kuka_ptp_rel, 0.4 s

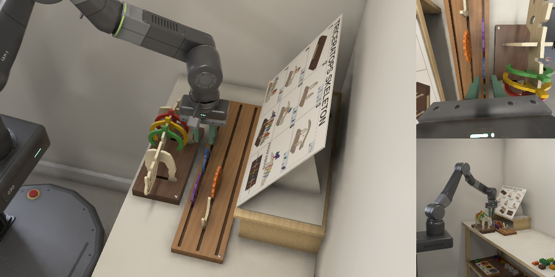R joints -23 47 71 0 62 105, 617 164 128, 0 -1 -100, -99 -15 0, 26. Torso joints 419. Camera 880 -601 1072, -20 62 -76, 95 32 0

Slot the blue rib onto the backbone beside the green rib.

PTP_REL {A1 0.26, A2 2.25, A3 -0.30, A4 0.43, A5 -1.95, A6 2.95}
